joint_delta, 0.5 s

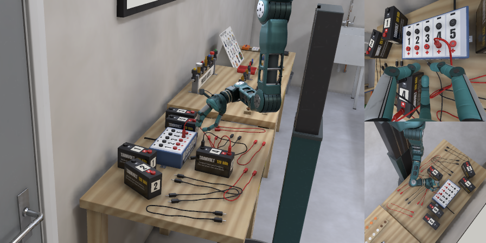R joints 58 -16 103 75 -106 74, 323 -33 149, 46 39 -80, -43 -69 -58, 26, tips 0 -21 153, 18 10 152, -18 11 153. Torso joints 843. Base. Camera -56 1632 888, 25 -89 -39, -95 -30 6

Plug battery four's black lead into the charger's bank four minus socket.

R530546194498557347499t500500500i500499500m500501500 B500500500
